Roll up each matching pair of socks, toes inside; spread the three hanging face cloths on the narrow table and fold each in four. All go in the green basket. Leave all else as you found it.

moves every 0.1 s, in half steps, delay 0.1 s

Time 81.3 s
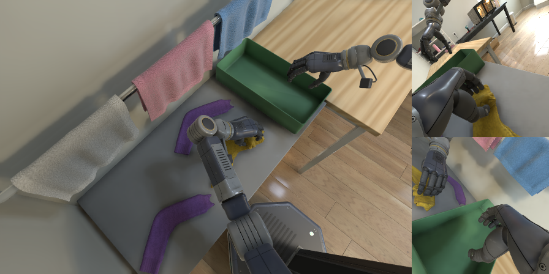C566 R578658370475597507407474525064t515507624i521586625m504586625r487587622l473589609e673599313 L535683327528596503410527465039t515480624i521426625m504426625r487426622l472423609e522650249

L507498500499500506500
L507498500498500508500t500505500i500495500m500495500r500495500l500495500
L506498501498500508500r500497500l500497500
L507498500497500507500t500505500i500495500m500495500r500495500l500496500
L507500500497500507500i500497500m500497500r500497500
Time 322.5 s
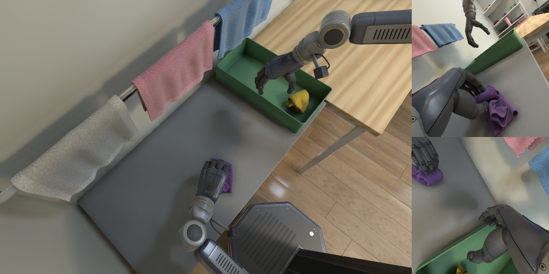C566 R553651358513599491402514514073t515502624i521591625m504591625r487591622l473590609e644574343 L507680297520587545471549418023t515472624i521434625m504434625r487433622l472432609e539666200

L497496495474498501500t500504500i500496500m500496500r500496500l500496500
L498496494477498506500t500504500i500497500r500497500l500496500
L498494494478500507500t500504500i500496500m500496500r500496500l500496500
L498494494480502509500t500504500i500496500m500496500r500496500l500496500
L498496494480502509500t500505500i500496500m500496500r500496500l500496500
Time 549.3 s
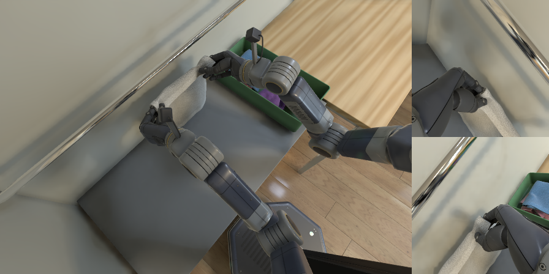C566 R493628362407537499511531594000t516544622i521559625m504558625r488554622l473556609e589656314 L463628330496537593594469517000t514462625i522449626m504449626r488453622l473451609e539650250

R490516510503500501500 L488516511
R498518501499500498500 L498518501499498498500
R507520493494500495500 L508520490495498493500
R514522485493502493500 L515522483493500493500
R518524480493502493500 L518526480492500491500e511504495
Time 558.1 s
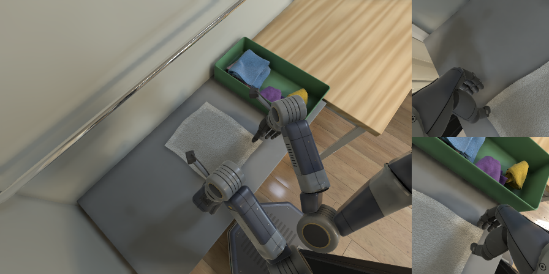C566 R541678330461588475557545569041t515519624i521574625m504575625r488575622l473577609e565648253 L497678284523589540565455561040t515481624i521426625m504426625r487425622l472423609e547661229

R502498499
hold
hold
R500498500502498499500 L500498500501504502500
R498494501503494501500 L498494501499508503500
R495490503506488501500 L496490505501510504500
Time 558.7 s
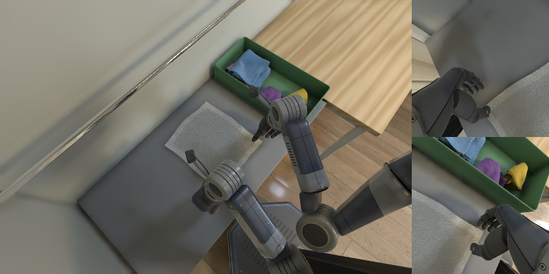C566 R540677330461589475555544570041t515519624i521574625m504575625r488575622l473577609e566649254 L497677284523589539567456559040t515481624i521425625m504426625r487425622l472423609e547661230

R493488507506484501500 L494488509502516506500
R491486508507480500500 L491486511501522509500
R488484511510476500500 L489484512501524509500
R486482512511474502500 L488482511501524509500
R486482512508474502500 L487482513500526510500m500499500l500499500
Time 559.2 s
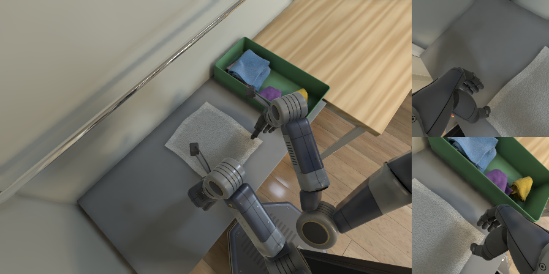C566 R537674333466591474539538583041t515519624i521574625m504575625r488575622l473577609e566650256 L494673287524590535581461544040t515481624i521425625m504426625r487425622l472423609e545660231

R486482512508474502500 L487484513500526510500
R485484513510474500500 L487486516502526511500
R485486513511474502500 L487486516502526511500
R483488514511474502500 L487486516501526509500
R482488512508474502500 L486488515501526509500
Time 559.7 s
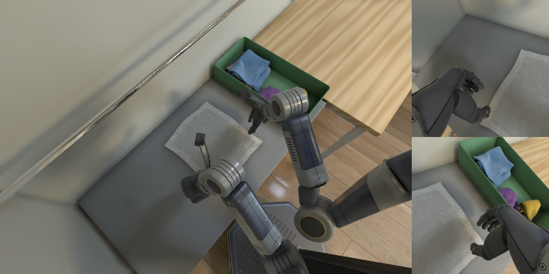C566 R533670337471592475519531593041t515519624i521574625m504575625r488575622l473577609e566651260 L490670291524592530592468524041t515481624i521425625m504425625r487425622l472422609e543660233

R483488514508474502500 L485488517502526511500
R481490515511474502500 L485490517501526512500
R481492515511474502500 L485492517500526510500
R483492514510474500500 L484492518501524509500
R481494515510476500500i500501500l500501500 L485494520501524509500t500501500i500499500r500499500
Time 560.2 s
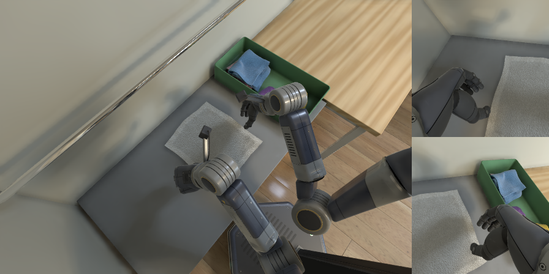C566 R528667341477594477494523597041t515519624i521574625m504575625r488575622l473577609e565652264 L486667296522594524597477500041t515481624i521425625m504425625r487425622l472422609e540659235

R479496515508476502500 L484496518501526509500
R480496514509474503500 L484496518502526511500
R481496515511474502500e493498512 L485496520502526511500
R480498516510474500500 L485498520501526509500
R477498516508474502500 L484500523501526509500
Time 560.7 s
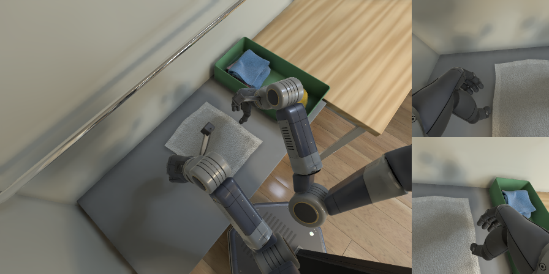C566 R522667346481596480470514594041t515519624i521575625m504575625r488575622l473578609e563652268 L481666302519596520596486475042t515482624i521425625m504425625r487424622l472422609e538659237

R474500515509474503500 L484500526502526511500
R471500515511474502500 L484498526502526511500
R473500514510476500500 L485498527501524509500
R470498513510476500500 L486500529501524509500
R469500514509474503500 L486502529501526512500
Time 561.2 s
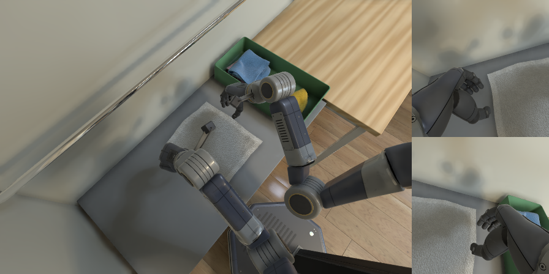C566 R514667351485598485445505583041t515519624i521575625m504575625r488575622l473578609e561651274 L475667310515598516586495450042t515482624i521425625m504425625r487424622l472422609e534657239

R469500514509474503500 L484500530501526512500
R469502514510474500500 L484502533501526509500
R467502515510474500500 L484504533501526509500e489488520
R466504514509474503500 L484504533502526511500
R469504514509476503500 L487504531501524509500
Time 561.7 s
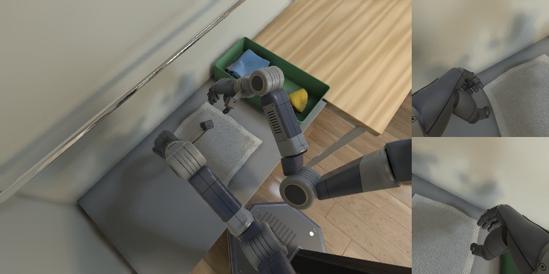C566 R505668355487599490427498568041t515519624i521575625m504575625r488575622l473578609e559650280 L470668318509599513572502431042t515482624i521425625m504425625r487424622l472422609e530655244

R472504512508480502500 L488504528501520509500
R477502509507484500500 L489502522502516506500
R483502507506488501500 L493502515502512503500
R491500504503492501500 L496500508502508503500
hold
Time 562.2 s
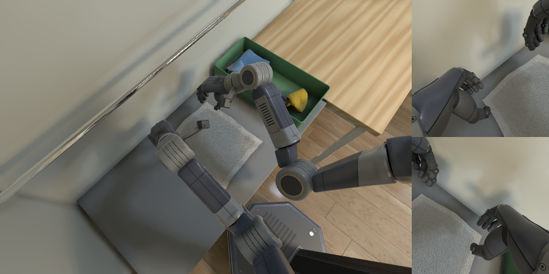C566 R498669358488599494417493555041t515519624i521575625m504575625r488575622l473578609e557648284 L467669325506599513560507420042t515482624i521425625m504425625r487424622l472422609e527653246

L502498499
R502500496
hold
R498504501 L500504500
R495512506 L497512502497500499500
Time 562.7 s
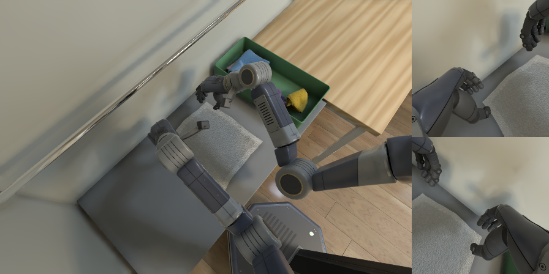C566 R498669358488599494416493554041t515519624i521575625m504575625r488575622l473578609e557648284 L467669325505599513559508420042t515482624i521425625m504425625r487424622l472422609e527653246

R492522510499500498500 L493522507496500498500
R489530515499500496500e491488511 L488530511496500498500
R486534519498500494500 L486536512494498499500
R485538517498502494500 L488538511494498499500
R489536512499500496500 L491536508496500498500
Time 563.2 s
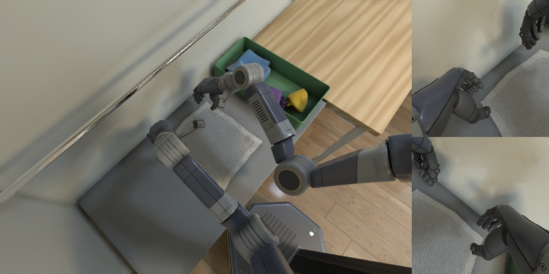C566 R495677362492599492416497555041t515519624i521575625m504575625r488575622l473578609e555646287 L464677328507599508560503420042t515482624i521425625m504425625r487424622l472422609e525651248

R496530508499500496500 L495530506496500498500
R498526504 L498526504497500499500
R498522501 L500522500
R500518500 L501518497
R501514497 L499514498
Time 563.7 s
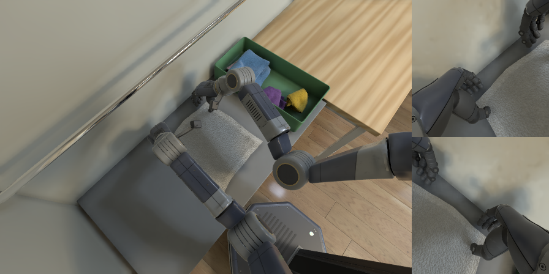C566 R493686364494600492416500555041t515519624i521575625m504575625r488575622l473578609e556646289 L462685329508600506560500420042t515482624i521425625m504425625r487424622l472422609e523651248

R502508499 L500510500
R502504499 L502504499
R502504499 L502502499
Rt500499500
Lt500500501
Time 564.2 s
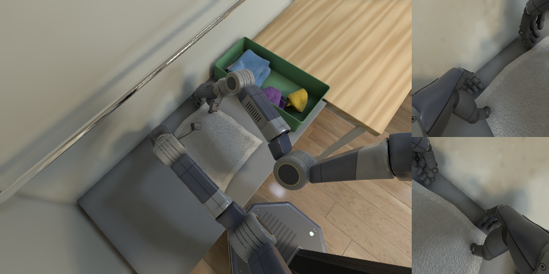C566 R493687364494600492416500555042t515518624i521575625m504575625r488575622l473578609e556646289 L462687329508600506560500420042t515482624i521425625m504425625r487424622l472422609e523651248

hold
Rr500499500 Lr500501500
R502502496t500502500r500495500l500494500 L502502496t501497500i500501500r500506500l500505500
R505502494t500508500i500497500m500498500 L504502492t501491499i500504500m500502500
R508504494t500500501i500500501m499500500 L506502491t500499499i500501500m500501500r500504500
R508502494t500505500i500497500m500498500r500498500l500498500 L507502493t500494499i500502500m500502500r500502500l501502500
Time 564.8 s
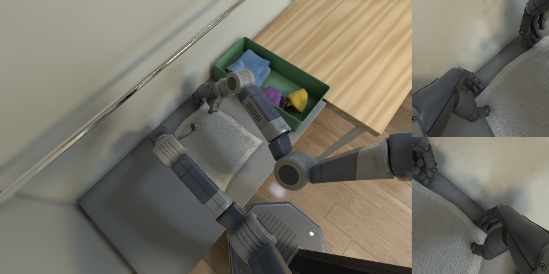C566 R494687364494600492416500555037t515522624i521574625m504574625r488571622l473573609e557647289 L463687328508600506560500420036t515477624i521427625m504426625r487430622l472427609e524651247

R507504493t500502500i500496500m500496500 L505502494t500498500i500503500m500503500
R507504493t500503500i500494500r500498500l500499500 L505502494i500504500m500504500r500501500l500502500
R507502493t500502500i500495500m500495500r500498500l500497500 L505500494t500498501i500504500m500504500r500502500l500503500
R507502495t500499500i500499500m500499500r500496500l500496500 L505500494t500498500i500504500m500504500r500503500l500503500
R507502495t501506499i500496499m500498500r500496500l500495500 L505502494i500504500m500504500r500504500l500503500
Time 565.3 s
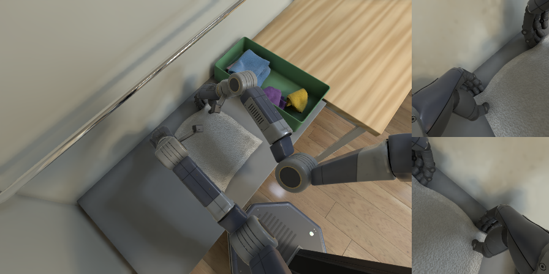C566 R495687363494600492416500555026t515528624i521569625m504569625r488567622l473569609e558648288 L464687327508600506560500420025t515472624i521432625m504431625r487433622l472431609e525652246

R507502495t501512497i500493498m500497499r500496500 L505502494t500498500i500504500m500504500l500503500
R507502495t501514497i500491498m500496499 Li500504500m500504500r500503500l500504500
R504502495t501511497m500496499r500498500l500498500 L504500495m500504500
R502500496t500507498i500495499m500496499r500498500l500498500 Li500501500m500501500r500505500l500504500
Rt500505499r500497500l500497500 Lt500493499i500504499m500502500r500505500l500504500
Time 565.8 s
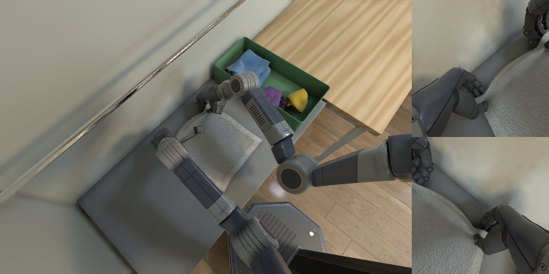C566 R496688362494600492416500555007t516540621i521560624m504564624r488563622l473565609e558649287 L464687326508599506560500420018t515469624i521436625m504436625r487438622l472436609e525653245

Rt500505499i500496499m500497500 Lt501487497i500508498m500503499
Rr500498500l500498500 Lt501486496i500508498m500504499l500503500
R502500499t500506498i499495499m500498500r500498500l500498500 Lt501489496i500507498m500504498r500502500l500503500
R503500498i499494499m500498500r500498500l500498500 L501500497m500504499r500503500l500503500
Rt500506498m500498500l500498500 L502500496
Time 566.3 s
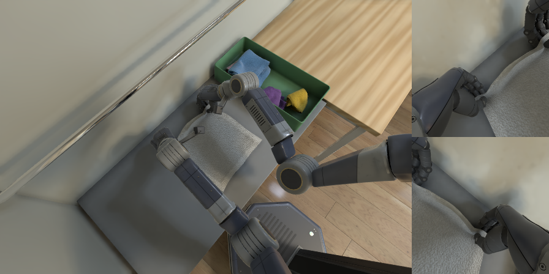C566 R496687362494600492416500555005t516541621i521560624m504561624r488560622l473562609e559649287 L464687326508599506560500420003t516459621i521442624m504440624r487442622l472440609e525653245

Rt501507498m500498500r500499500
Rm500498500r500499500l500498500 Lt500493498i499506499
Ri500493498r500498500 Lr500501500l500501500
Rt501508497m500498499 Lt500492497m501503499
R502500499m500498499l500499500 Lt501491497i500507498m501504499r500502500l500502500
R502498499r500499500 L502498499
Rm500498500
L502498499t501490497
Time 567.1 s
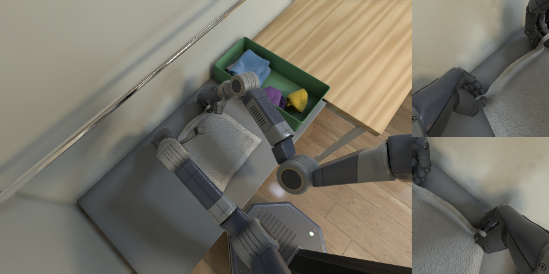C566 R496687362494600492416500555003t516541622i521560624m504559624r488556622l473559609e559649287 L465687326508600506560500420002t516460622i521443625m505442624r487446622l472443609e525653245

Ri500492498
Rm500498499l500499500 Li500508497r500501500l500501500
Rt500509497 Lt500490496m500504499
R502498499r500499500 L502498499
R504492495m500498500 L502492496
R505484494 L505484494501500502500
R509476492501500502500i499492497m500497499 L510476490t500489496
R514468488502500503500t500510496i499491497r500499500l500499500 L514468488503500501500r500501500
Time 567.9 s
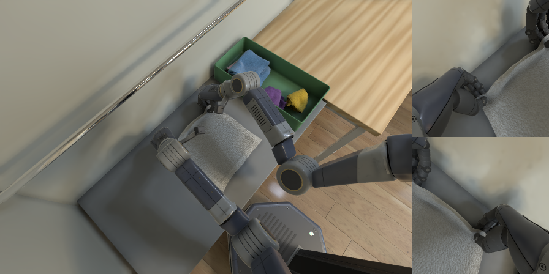C566 R497685361494600492416499555003t516541622i521559625m504559625r488556622l473558609e559649286 L465685325508600506560501420002t517459622i521442625m504442625r487446622l472444609e526654244

R519464485502500503500e500502486 L520462486504500502500l501501500
R520462484502500503500 L524462481504500502500i499509497
R524462481502500503500 L526464478504500502500
R524466479502500503500 L529466478502500503500
R526472478502500503500 L530472477502500503500m500504499
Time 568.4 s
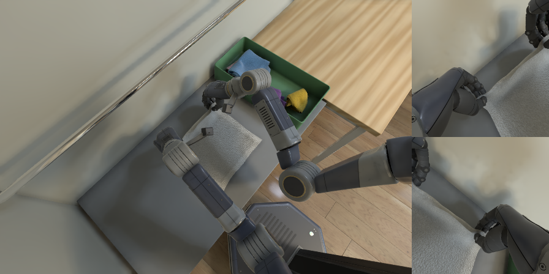C566 R502675357491599495417495555003t516541622i521559625m504559624r488555622l473557609e561651281 L471675321505599510560505420002t516459622i521442625m504442625r487447622l473445609e530657240

R530476477501500504500 L531476474504502502500
R532478476501500504500 L532478473
R532480473502500503500 L536480471504500502500m500504498e519512478
R534484472502500503500 L537484470
R536488471502500503500 L537488470504500502500
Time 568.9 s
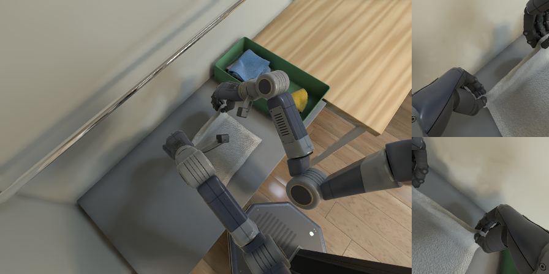C566 R512669350487599497417490555003t516541622i521559625m504559624r488555622l473557609e568656277 L481669313503599513559509420002t516459623i521442625m504443625r487447622l473445609e535661232

R534496472502498503500e534516482 L536496471504500502500
R532504473502500503500e540518480 L536504471502500503500
R534510472502500503500 L536510471502500503500
R534514472502500503500 L537514470504500502500
R534518475502500503500 L537518470
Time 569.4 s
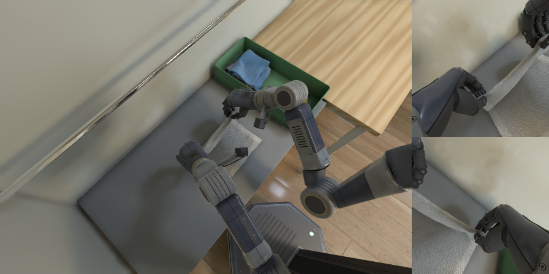C566 R520670343483599499417487554003t516541622i521559625m504559624r488555622l473557609e583662272 L490670306500599516559513420002t516459622i521442625m504443625r487447622l473445609e537665218

R534522475502500503500 L534520472503500501500
R531524474 L531522474504500502500
R530524477501500502500 L532526476
R527528479 L532530476
R525530480499500503500 L529530478501500502500
